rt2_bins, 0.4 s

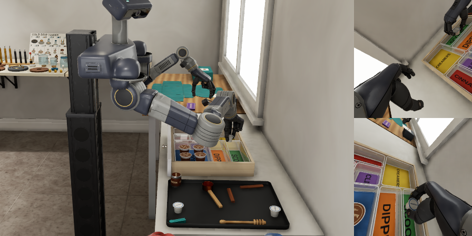R 493 94 882, 0 0 -100, 50 87 0, 21, tips 15 28 124, 23 64 125, 6 65 125, -10 43 56, -22 42 51. L 397 421 982, 0 0 -100, -97 26 0, 70, tips 15 -4 124, 24 -89 126, 6 -89 125, -10 -40 66, -21 -39 60. Base. Camera 211 -1525 1531, 3 94 -33, 100 -2 2

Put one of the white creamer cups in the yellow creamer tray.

0 134 203 128 128 128 128 238 128 128 128 128 128 128 128 127 128 128 128 128 128 128 128 128 128 128 128 128 128 67 128 128 128 128 128 128 128 128 128 128 128 128 128 128 128 128 128 128
